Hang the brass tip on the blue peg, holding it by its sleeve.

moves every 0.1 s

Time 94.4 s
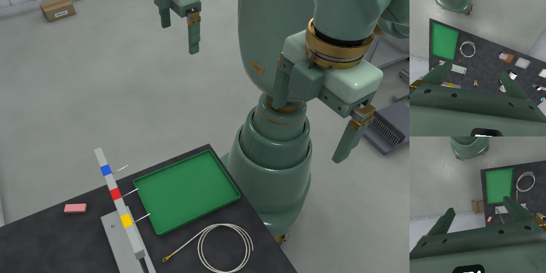C549 R482612419499600500555501416110e460558487 L533592335499600500555500417110e600563348

hold
R500503500 L500503500
R500511500e500504500 L500511500e501504501
R500519500e499510500 L499519500e501511501
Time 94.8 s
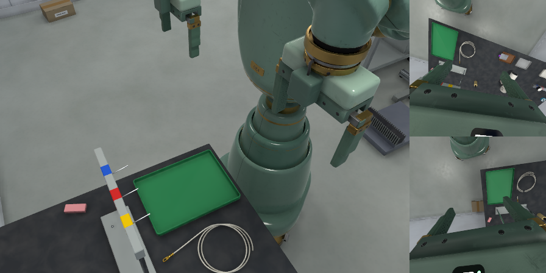C549 R482615419499600500555501416110e460559487 L533596335499600500555500417110e600563349

R499521500e498515499 L499521500e500516500
R499519500e498515499 L500518500e501515501
R501511501e499510500 L501511501e501510502
Re500503501 L502503502
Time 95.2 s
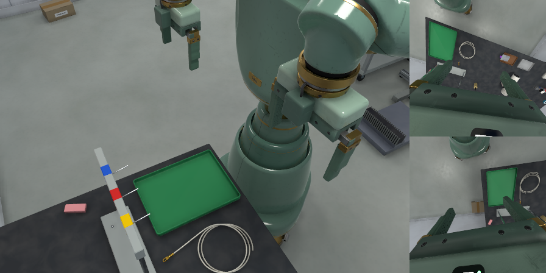C549 R482622419499600500555501416110e459565487 L533602335499600500555500417110e601570349

hold
hold
hold
hold
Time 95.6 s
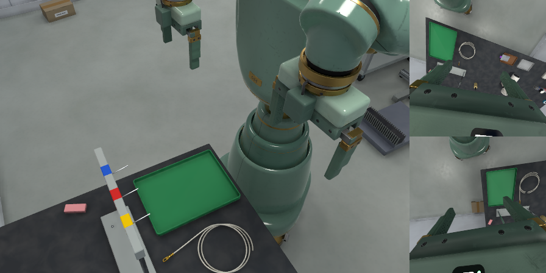C549 R482622419499600500555501416110e459564487 L533602335499600500555500417110e601569349

L496508500500508500460
L492516501500516500460
L487525501499524499460
L483531501499530499460
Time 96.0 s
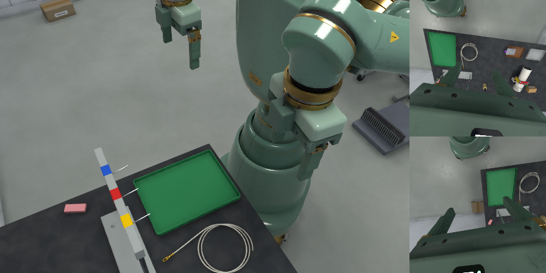C549 R482622419499600500555501416110e459564487 L529610335500600499531499405069e599573347

L481534502499533500460
L482534502499533500467
L482534501499533500500
L481534501499533500500
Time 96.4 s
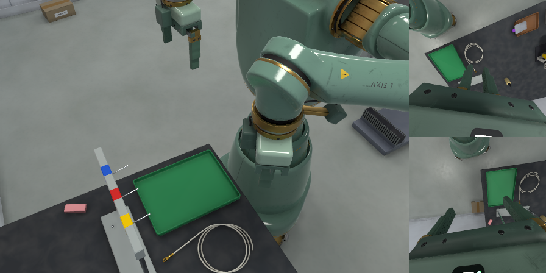C549 R482622419499600500555501416110e459564487 L521625335501600498483498402022e592580344

L481534501499533500500
L482534501499533500500
L482534501499534500500
L482534501499533500500
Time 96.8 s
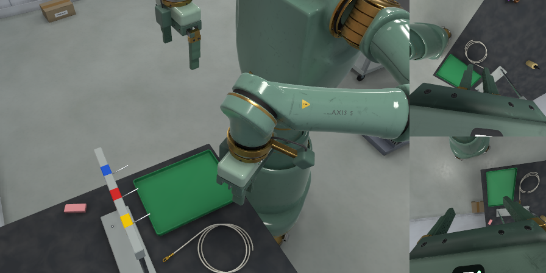C549 R482622419499600500555501416110e459564487 L513640336500600496438497421022e586588342

L481535501499533500500
L481534502499534500500
L481534501499534500500
L481534501499534500500
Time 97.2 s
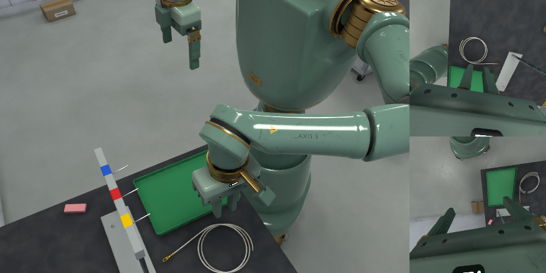C549 R482622419499600500555501416110e459564487 L504654336499600496408498460022e578597341

L481534501499533500500e482518501
L481534501499533500500e483518502
L481534501499533500500e482520503
L481534501499534500500e483521505
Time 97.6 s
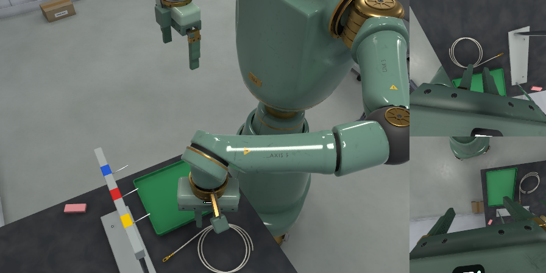C549 R482622419499600500555501416110e459565487 L496669336498600495400498507022e571605342

L482534502499534500500
L481534502499533500500
L481534501499533500500
L482533501499533501500
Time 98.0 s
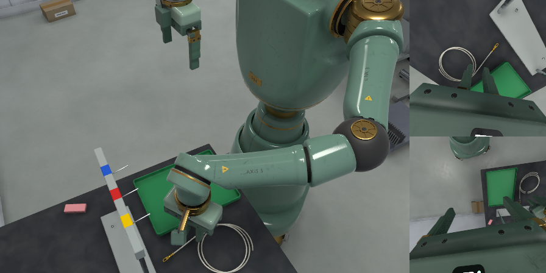C549 R482622419499600500555501416110e459564487 L489682337497600496413499549022e562614345

L484529501499529501500
R501499501 L487524501499524501500
L490517501499518500500
L493512500499512500500
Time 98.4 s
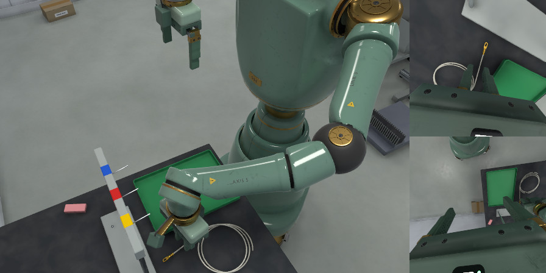C549 R482622419499600500555501416110e459564487 L483693337495600496436500576022e556621349

L496506500499507501500
hold
hold
L500499501500500500500
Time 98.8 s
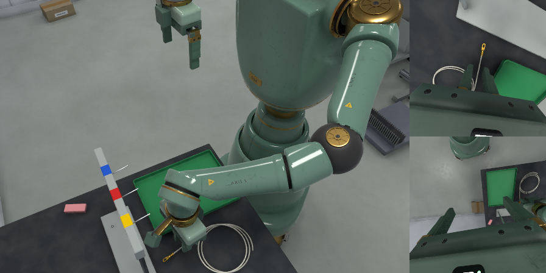C549 R482622419499600500555501416110e459564487 L482694337494600496440500580022e556623350

hold
L496504499
L490512496500501500500
L487516495
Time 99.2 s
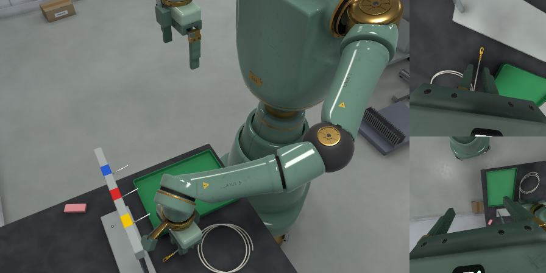C549 R482622419499600500555501416110e459564487 L480697336495600496441500581022e553624352

L489516494
L492512495
L495508496
L497504498
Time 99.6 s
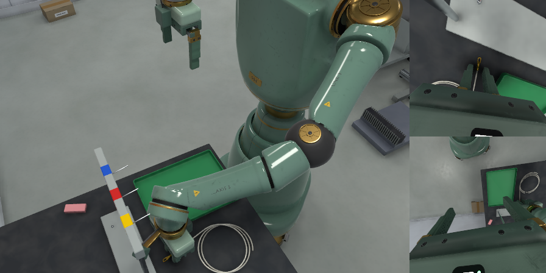C549 R482622419499600500555501416110e459564487 L476702334495600496441500581022e546627356

hold
hold
L500500500500500500478
hold
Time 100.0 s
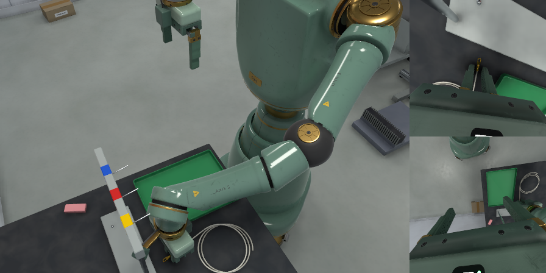C549 R482622419499600500555501416110e459564487 L476702334495600496441500581005e546627357

hold
hold
L501498500
L503491502498501503500
L504482504496501506500
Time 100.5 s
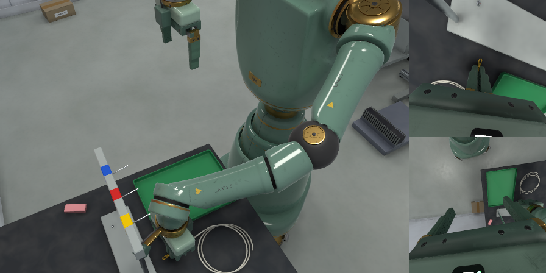C549 R482622419499600500555501416110e459564487 L476700335492599494442500581004e548627355

L506471508494501511500e536483476
L505462513491502515500
L502460517489503518500
L498460519488503520500
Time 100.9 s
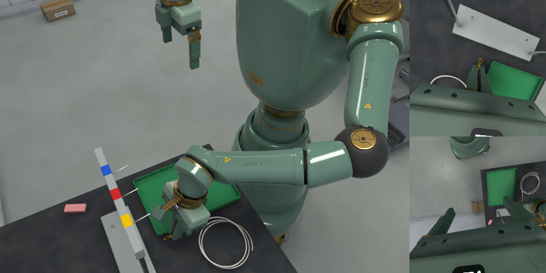C549 R482622419499600500555501416110e459564487 L478685340469593481445499583004e564620346

L494462519488503522500
L490463519487503523500
L488466519487503522500
L486467519487503522500
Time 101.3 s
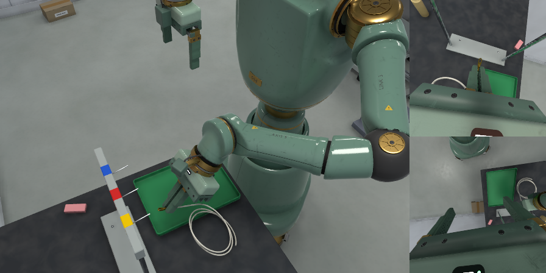C549 R482622419499600500555501416110e459564487 L474670348441574467449497586004e575619343

L484467517486503523500
L483468516486503523500
L482467515486503523500
L481468513487503522500
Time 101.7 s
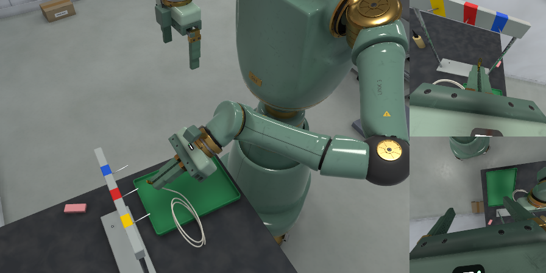C549 R482622419499600500555501416110e459564487 L469658354422548460453498588004e576624344

L483471509488502520500
L485475505490502517500
L489481502493501512500
L492487499495501508500
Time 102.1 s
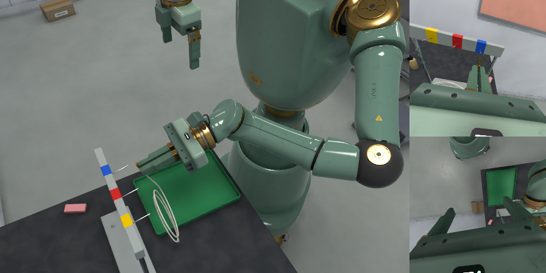C549 R482622419499600500555501416110e459564487 L462648357412522457456499590004e574628346

L496492499
L498496499498500502500
hold
hold
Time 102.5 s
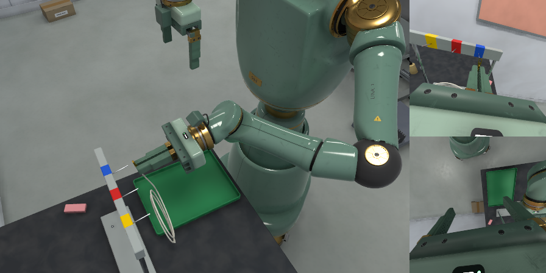C549 R482622419499600500555501416110e459564487 L461646356412517457456500590004e574629346

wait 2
L499499500
L498499499501499500500
L497499498
L497500497500499500500
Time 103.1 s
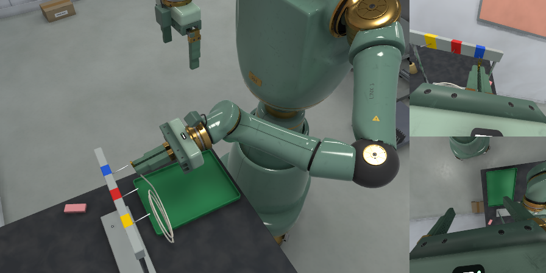C549 R482622419499600500555501416110e459564487 L460646356412517456455499589004e573629347

L497500498
L497500499
L497500499
L497501498
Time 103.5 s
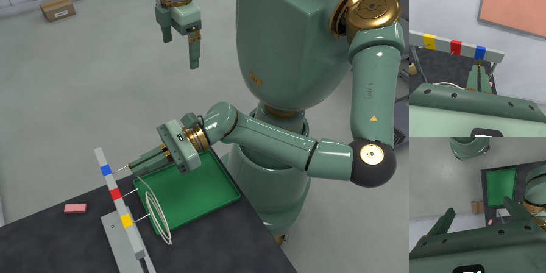C549 R482622419499600500555501416110e459564487 L458646355412517456455500589004e572629347

L496501498
L495501497
L493501497
L492502496
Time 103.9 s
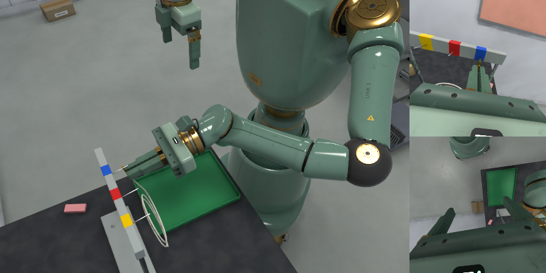C549 R482622419499600500555501416110e459564487 L456647353412517456455500589004e570629347

L493502496
L495502497
L497501499
hold
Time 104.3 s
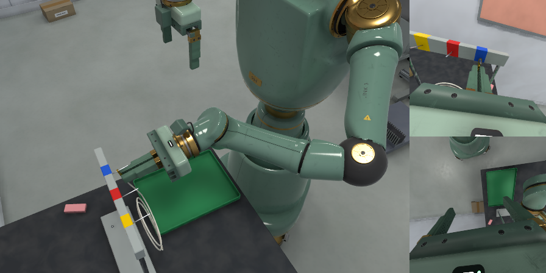C549 R482622419499600500555501416110e459564487 L454648352412517455455500589004e568629348

hold
hold
L501500501500500500536
hold
hold
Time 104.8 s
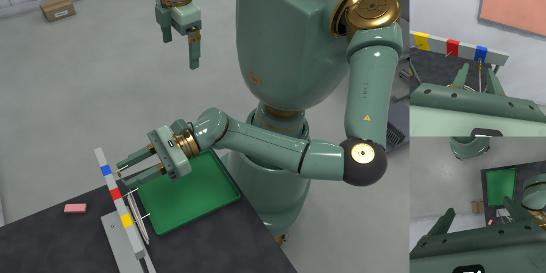C549 R482622419499600500555501416110e459564487 L454648352412517456455500589040e568630348

hold
L504499502
L511499506
L522499511e514499496
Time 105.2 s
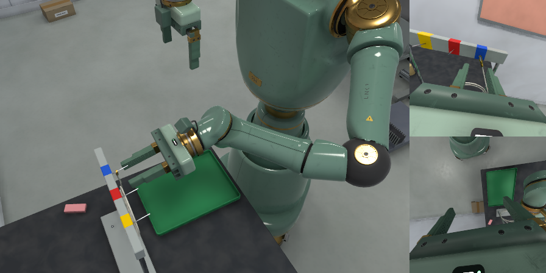C549 R482622419499600500555501416110e459564487 L457648354412517455455500589040e570630347

L532499517e520499496
L534498518
L528498515
L517500509
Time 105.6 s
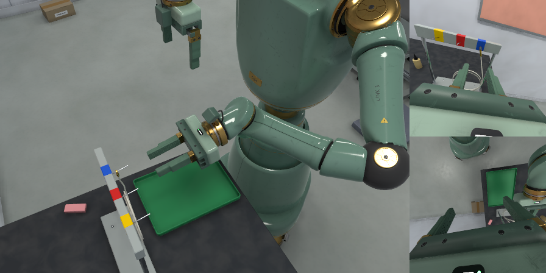C549 R482622419499600500555501416110e459564487 L469647360412517456455500589040e578630346

L507500504
hold
hold
hold
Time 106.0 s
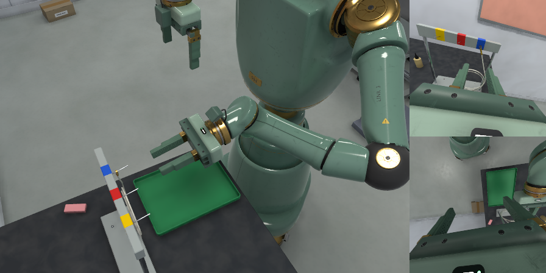C549 R482622419499600500555501416110e459564487 L470648361412517455455500589040e579630346

hold
hold
hold
hold
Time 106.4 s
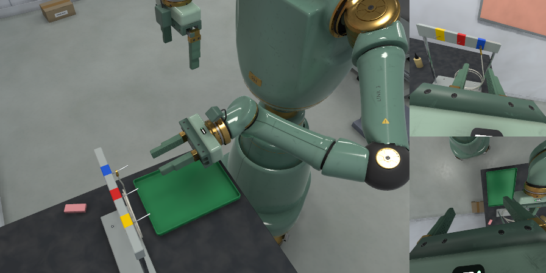C549 R482622419499600500555501416110e459564487 L470648361412517455455500589040e579630346

hold
hold
hold
hold
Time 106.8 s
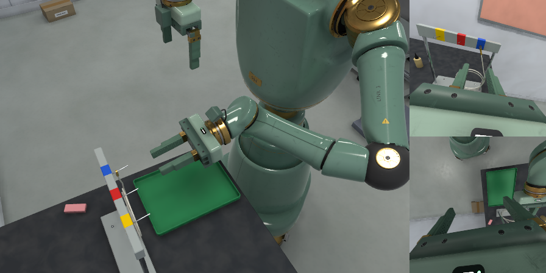C549 R482622419499600500555501416110e459564487 L470648361412517455455500589040e579630346

hold
hold
hold
hold
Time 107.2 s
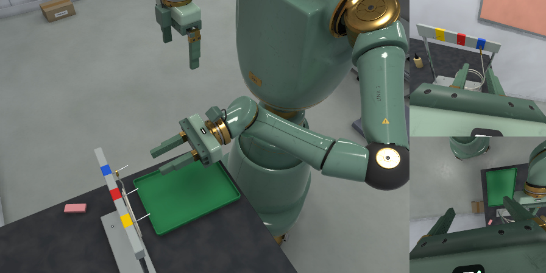C549 R482622419499600500555501416110e459564487 L470648361412517455455500589040e579630346

done
